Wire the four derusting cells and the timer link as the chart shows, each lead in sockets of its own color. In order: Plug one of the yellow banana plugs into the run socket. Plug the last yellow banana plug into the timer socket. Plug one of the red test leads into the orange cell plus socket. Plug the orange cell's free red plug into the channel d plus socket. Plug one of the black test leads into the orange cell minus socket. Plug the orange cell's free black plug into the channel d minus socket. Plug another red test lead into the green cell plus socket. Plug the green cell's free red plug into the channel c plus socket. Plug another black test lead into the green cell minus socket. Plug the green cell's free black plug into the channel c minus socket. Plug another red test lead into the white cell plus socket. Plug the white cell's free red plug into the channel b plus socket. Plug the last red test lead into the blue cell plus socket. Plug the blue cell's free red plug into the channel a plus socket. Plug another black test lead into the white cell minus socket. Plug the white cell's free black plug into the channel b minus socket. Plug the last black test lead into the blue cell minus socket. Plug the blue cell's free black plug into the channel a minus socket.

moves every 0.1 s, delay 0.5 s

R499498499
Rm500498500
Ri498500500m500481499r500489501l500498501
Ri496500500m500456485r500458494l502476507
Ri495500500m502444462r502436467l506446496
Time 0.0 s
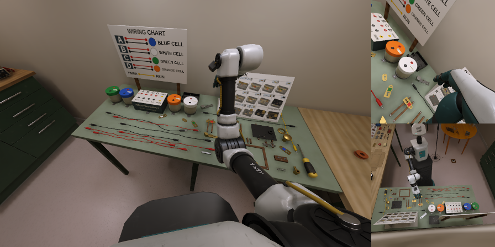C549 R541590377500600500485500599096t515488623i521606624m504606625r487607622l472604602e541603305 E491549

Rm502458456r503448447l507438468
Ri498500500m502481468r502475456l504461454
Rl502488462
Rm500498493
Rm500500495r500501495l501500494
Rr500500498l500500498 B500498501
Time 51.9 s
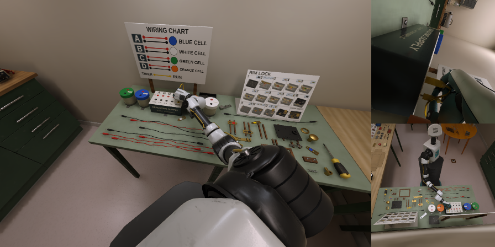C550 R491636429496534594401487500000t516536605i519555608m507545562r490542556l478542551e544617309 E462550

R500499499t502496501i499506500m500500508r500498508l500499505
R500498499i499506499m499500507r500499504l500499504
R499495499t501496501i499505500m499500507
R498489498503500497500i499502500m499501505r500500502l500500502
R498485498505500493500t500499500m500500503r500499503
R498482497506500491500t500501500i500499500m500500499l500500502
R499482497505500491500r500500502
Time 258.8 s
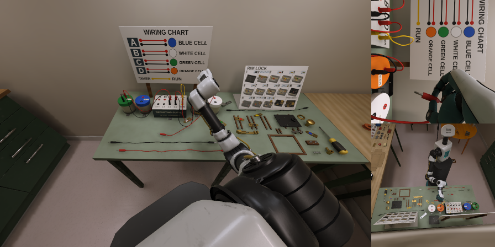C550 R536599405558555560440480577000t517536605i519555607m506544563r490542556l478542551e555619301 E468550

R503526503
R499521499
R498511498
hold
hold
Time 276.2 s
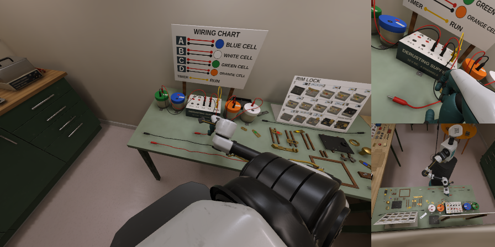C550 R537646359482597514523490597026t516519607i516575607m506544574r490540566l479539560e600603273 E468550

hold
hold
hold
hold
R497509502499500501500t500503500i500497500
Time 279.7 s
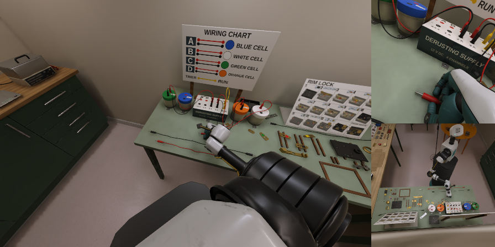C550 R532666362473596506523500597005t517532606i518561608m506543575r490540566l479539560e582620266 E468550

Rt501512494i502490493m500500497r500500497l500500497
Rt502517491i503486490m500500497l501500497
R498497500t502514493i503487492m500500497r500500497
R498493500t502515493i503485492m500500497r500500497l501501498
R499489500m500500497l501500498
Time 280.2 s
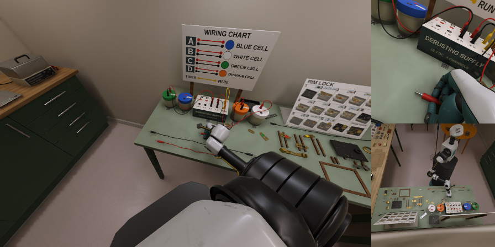C550 R532666362473596506523500597004t517532606i518557608m506543575r490540566l479539560e582620266 E468550

R499487500t501511495i502489494m500500497r500500497l500500498
R499487500t501510495m500500497r500500497l500500498
R498486500m500500497l500500498
R499487500m500500497r500501497l500501498
hold
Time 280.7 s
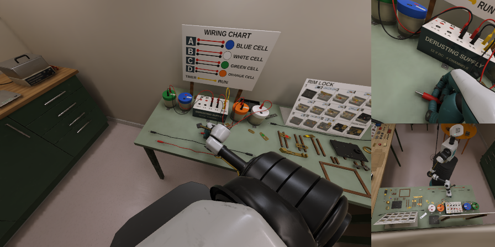C550 R531664362473596507523500597000t518535605i519555607m507544570r490540562l479540556e582619266 E468550

Rm500501498l500501498
hold
Rt503511494m500501498r499501499l500501499
R499498500
R499492499
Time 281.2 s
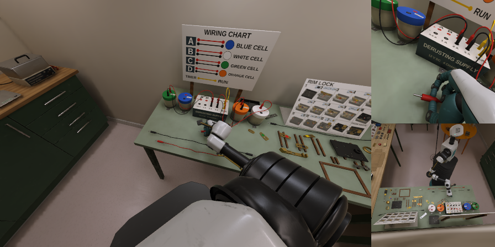C550 R531659362473596507523500597000t517535606i522555608m507544565r490540558l479540553e586616269 E468550

R499485500r500502499
R499478505503498496500
R498474513507495491500
R497472526513491483500
R497471537517489477500
R497469548520489470500i499489493
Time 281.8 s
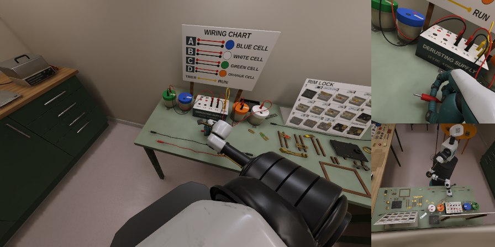C550 R532657362473596507523500597000t517535606i522555608m507545563r490542556l478542551e587615269 E468550

R498466555520490464500t503513492i499487491
R498465556516492460500t503515491i500486490
R498465555512493457500
R498466552508494456500t503515491
R499469550504495455500
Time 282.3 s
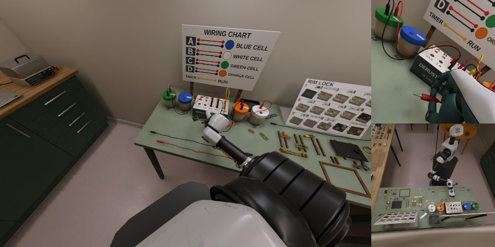C550 R532645373494597522509479597000t517535606i522555608m507545562r490543556l478542551e582618274 E468550

R501474544500495457500
R502480540498495459500
R505487533496495464500
R507493528496495470500
R508497522496495476500
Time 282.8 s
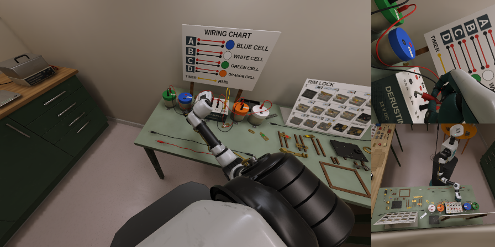C550 R534629400550575543475464590000t519535605i520555608m507545562r490543556l478542551e553626288 E468550

R508500517496496481500
R505500509498498489500
R502499503499499496500
hold
hold
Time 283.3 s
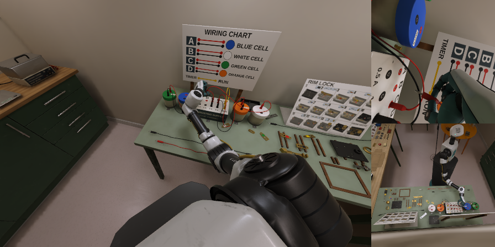C550 R538621417581537546454491588000t519535605i520555608m507545562r490543556l478542551e538621302 E468550

hold
hold
hold
R500497498
hold
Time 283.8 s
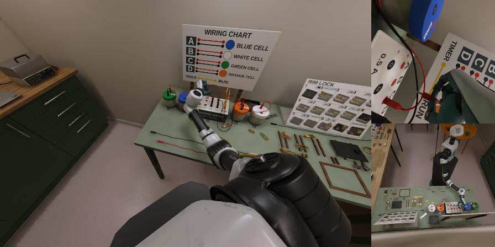C550 R539621421584528547451501587000t519535605i520555608m507545562r490543556l478542551e537619305 E468550

hold
R500498498
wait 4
R500492498
R500486498
R499483499
R499485499
R499489499
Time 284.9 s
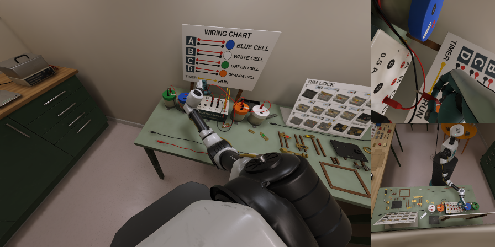C550 R540621421584528547451500587000t519535605i520555608m507545562r490543556l478542551e537619305 E468550

hold
hold
R500498498
hold
hold
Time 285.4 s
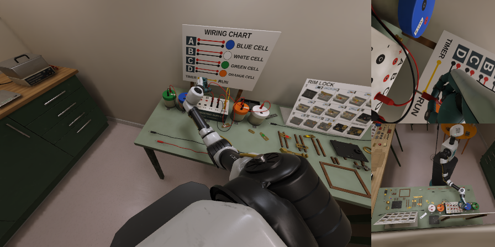C550 R540616421584528547451500587000t519535605i520555608m507545562r490543556l478542551e537618306 E468550

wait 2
Rt501515492
hold
R500507499500500499500
R500519499501500498500
R501530498500500497500
R501531498
R501528498500500498500
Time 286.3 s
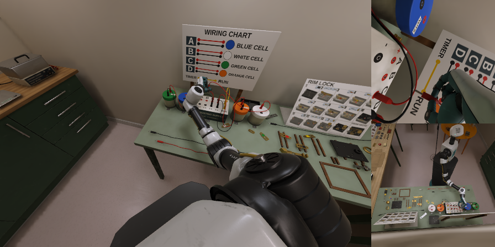C550 R540615421584528547451500587000t519535605i520555608m507545562r490543556l478542551e537618306 E468550

R500523498t501517491i502484489
R500516498
R500511499
R500506499
hold
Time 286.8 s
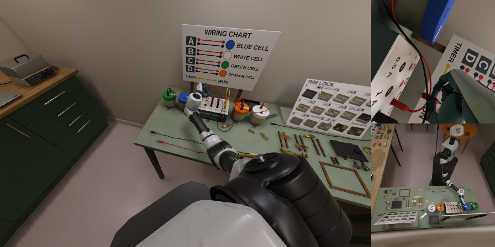C550 R540626421585525547451502587000t518535605i520555608m507545562r490543556l478542551e537619304 E468550

hold
hold
R500501499
R501503499
hold
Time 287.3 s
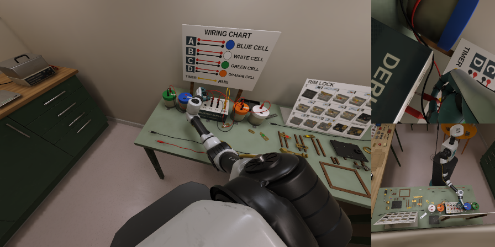C550 R540633421585524547451502587000t517536606i520555608m507545562r490543556l478542551e537620304 E468550

hold
R500502498
hold
hold
R501495498
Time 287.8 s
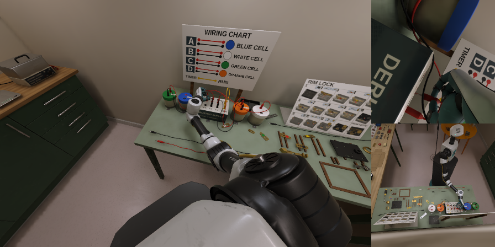C550 R540633422585524547451502587000t516536605i520556608m507545562r490543556l478542551e537620304 E468550

R501489498
R500488498
hold
hold
hold
hold
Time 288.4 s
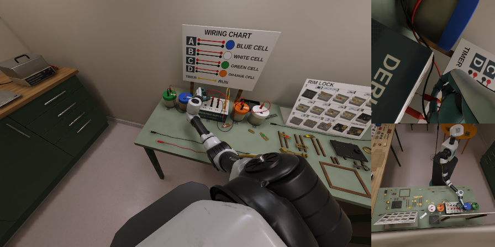C550 R540633421585525547451502587000t516536606i520556608m507545562r490543556l478542551e537620304 E468550

hold
R500500499502500503500
R500503499504500505500
R501505499506500506500
R501506498506500506500
R500507498
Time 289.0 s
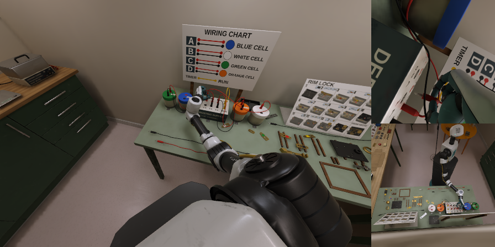C550 R540631421585525547451502587000t517536606i520555608m507545562r490543556l478542551e537620303 E468550

R500509498
R499506499
hold
hold
hold
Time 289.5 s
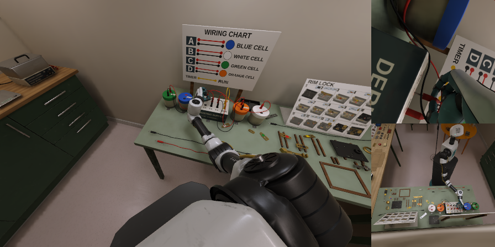C550 R540633421583528549452492587000t517536606i520555608m507545562r490543556l478542551e539621303 E468550

R500500499500500500500
R500500498
R500501498
R500502499
hold
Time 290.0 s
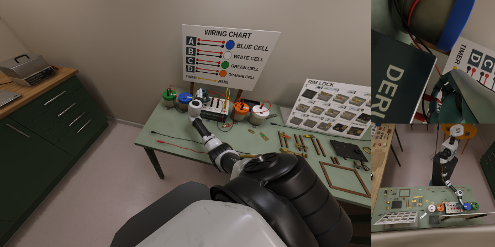C550 R540635421583528549451491587000t516536606i520556608m507545562r490543556l478542551e539621303 E468550

hold
hold
hold
hold
R500503498
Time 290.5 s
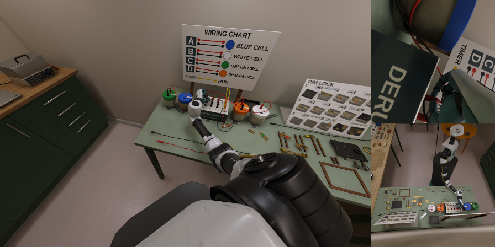C550 R540636421583528549451491587000t516536606i520555608m507545562r490543556l478542551e539621303 E468550

R500506497t504519488i503481486
R500511497t504520488i503480486
R500516496
R500516496
R501516497i504479485
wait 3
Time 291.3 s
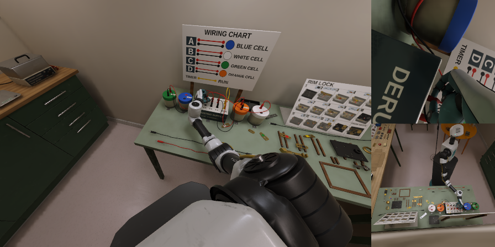C550 R540637421583528549451491587000t515536605i519556608m507545562r490543556l478542551e539621303 E468550

R500506498t506517490i504481486m500500501r500500501
R500503498t505509496i502490492m500499505r500499502l501498502
R500501498t504499500i500501497m500498508r500499505l501498506
R500500498t504495501i499505498m500500506r500498505l501498507
R500499498t504495502i499506499m500500504r500499504
R500493499t503495502m500500502l500500503
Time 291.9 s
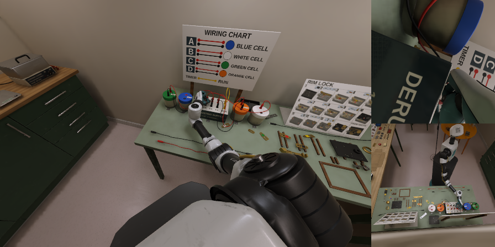C550 R540639421582528549451490587000t513537605i519556609m507545562r490543556l478542551e539621303 E468550

R499477500497500497500t502497501i500502500m500500502r500500502l500500502
R499465502493500494500m500500502r500500502
R498469501494500495500i500499500m500500502r500500502
Rt499500500m500500503r500500502
R500496498t499501500
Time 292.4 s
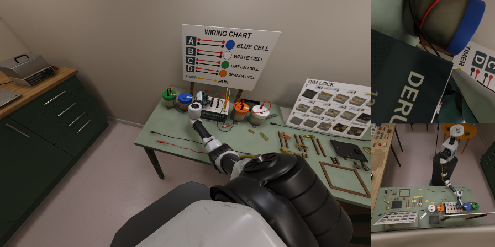C550 R540640420583528549452491587004t517533606i518561607m507544570r490541562l479539558e539621301 E468550

Rr500499501
Rr500499501
hold
Rt499494500i499506500
R499497499t498487501i498513500
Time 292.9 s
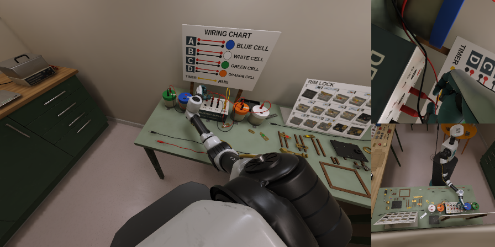C550 R540630421584527547451500587007t519531607i518562608m507543573r490541564l479539560e538620303 E468550

R499496499t499488501
R497495498i499507500
R494494495t500497499
R487492491
R481489488
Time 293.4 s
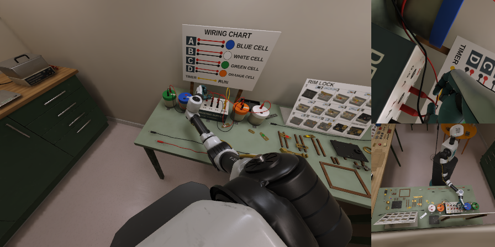C550 R540630421584527547451500587011t517529607i517565608m507543575r490540566l479539560e538620303 E468550

R475483484
R473479481501500502500
R480486473507498509500
R491499464512496517500
R500509452515494524500
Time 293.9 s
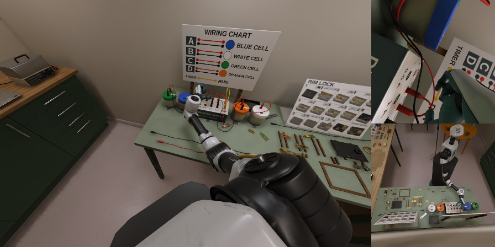C550 R537628419584527547451500587026t516519607i516575608m507544575r490540566l479539560e536620303 E468550

R502512444514493528500
R501514439511492530500
R501516436508492531500
R501516435503492532500
R501516434500493534500
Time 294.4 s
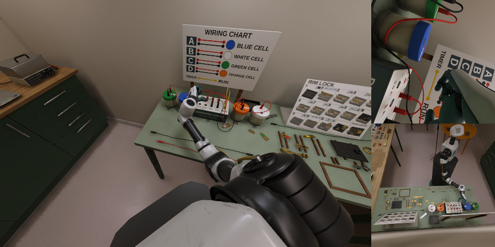C550 R528624408578534553449484585026t516518606i516575608m507544575r490540566l479539560e535625294 E468550

R501516433495493535500
R501517432492494535500
R501516433488496535500
R501515435485498535500
R501513442483499532500
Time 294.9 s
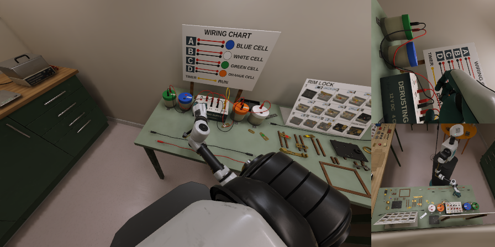C550 R527632379546558567457449574026t516518606i516575608m507544575r490540566l479539560e555632266 E468550

R500512448482500528500
R500510458484501523500
R499507467487502518500
R499504481492502511500
R498501492
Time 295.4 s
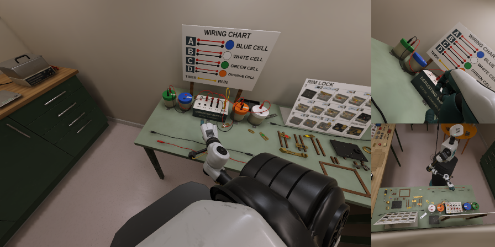C550 R526641348500582557484444581026t516518606i516575608m507544575r490540566l479539560e576622240 E468550

hold
hold
hold
hold
R498499501
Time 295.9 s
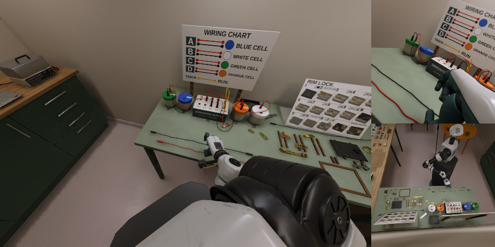C550 R526645331474588540502459591026t516518606i516575608m507544575r490540566l479539560e588608228 E468550

R497500502
hold
hold
R497499500
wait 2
B504503500
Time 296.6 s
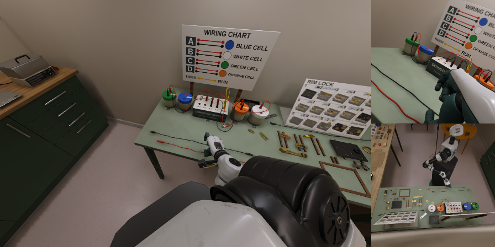C550 R526645331474588539502460591026t516518606i516575608m507544575r490540566l479539560e588609228 E468550

B512511500
B523520500
R493499502499500499500 B532528500
B540535500
R494499501 B545540500
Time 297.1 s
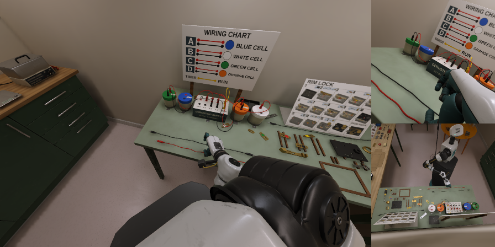C550 R526645331474588539502460591026t516518606i516575608m507544575r490540566l479539560e587609227 E468550

B548542501
B549542501
B546540500
B541536500
B535531500
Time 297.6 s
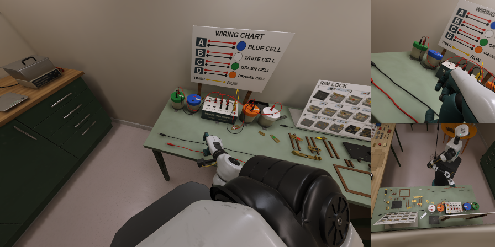C550 R525646332474588539501460592026t516518606i516575608m507544575r490540566l479539560e588610226 E468550

B527523500
B517514500
hold
hold
hold
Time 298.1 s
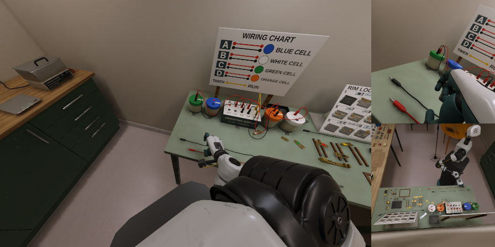C550 R526646331474589539501460592026t516518606i516575608m507544575r490540566l479539560e591609226 E468550

hold
hold
hold
hold
hold
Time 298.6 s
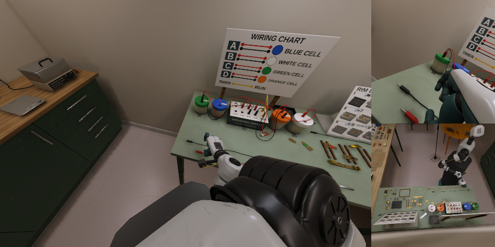C550 R526646331474589539501460592026t516518606i516575608m507544575r490540566l479539560e588609227 E468550

hold
E497500
E479500
E449500
E416500
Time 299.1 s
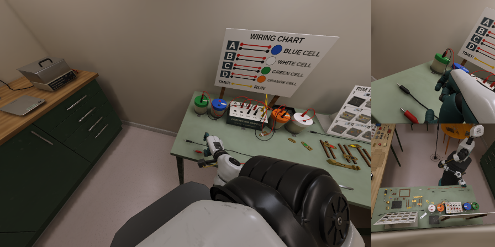C550 R526645331474588539501460592026t516518606i516575608m507544575r490540566l479539560e587610227 E468550

E393500
E389500
E404500
E437500
hold
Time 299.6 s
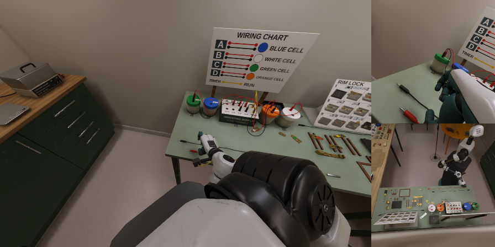C550 R514646333470589536491460591026t516518606i516575608m507544575r490540566l479539560e587609237 E461550

hold
hold
hold
hold
hold
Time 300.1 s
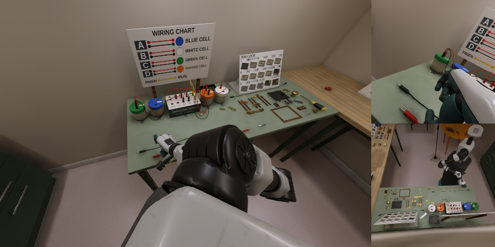C550 R464646328457588518449460577026t516518606i516575608m507544575r490540566l479539560e573609276 E433550

R495509499494502496500t500504500i500495500
R492519497487503492500t501510500i501495500
R489525495483503490500i501495500
R489526494482502489500t501504500i501495500
R490527495482502489500t500498500
R491526496484502489500t500499500i500497500
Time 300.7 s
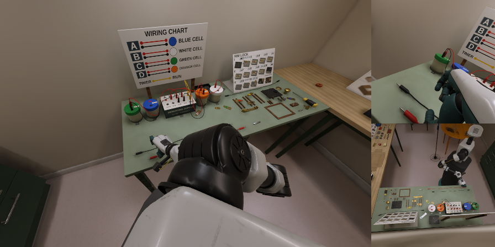C550 R462646327457589516447461575026t516519606i516575608m507544575r490540566l479539560e572609278 E432550

R494522497489501493500t500501500
R497517498t500499500
R499510499499500499500t500503498i501495498m500500498r500500499l500500499
R499505500t500502500i500499500m499500500r499500500l501500500
Rt500504499i500497499m500500499r500500499l500500499
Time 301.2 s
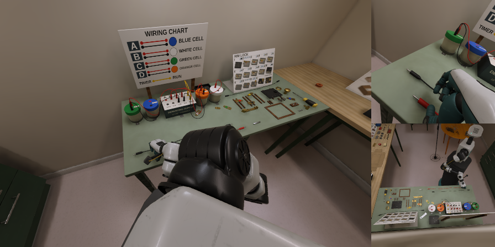C550 R458659324472596492447492585014t517526607i518567608m507544575r490540566l479539560e560620275 E432550

Rt500501501i499502501m500500501r500500501l500500501
hold
hold
Rt500504500i500495500
Rt500505500l500500499
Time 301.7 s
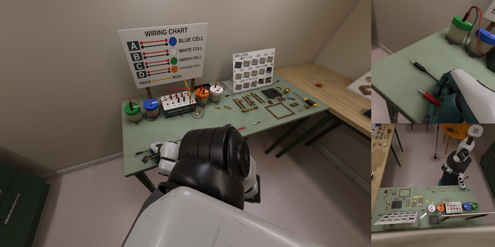C550 R457665323476596485448500585010t517528606i518564607m506543574r490540566l479539559e555623276 E432550

Ri501495500
Ri501495500
Ri501495500
Rt500502500i500495500
Rt500501498i500497498m500500499r500500499
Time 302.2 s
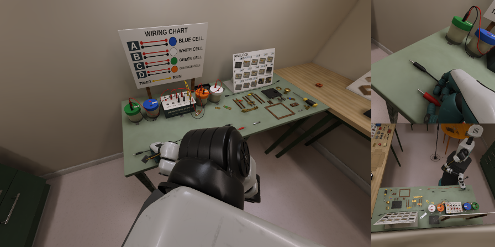C550 R457665323476596486448500585008t517531607i518563608m506543574r490540566l478539560e555623277 E432550

R499500499t501508495i501493495m500500497r500500497l501500498
Rt502514491i503487491
Rt503515491i503487491m500500497r500500497l501501497
R498498499t502516492i503485491m500500497r500500497
R498495499m500500497r500500497l501500498
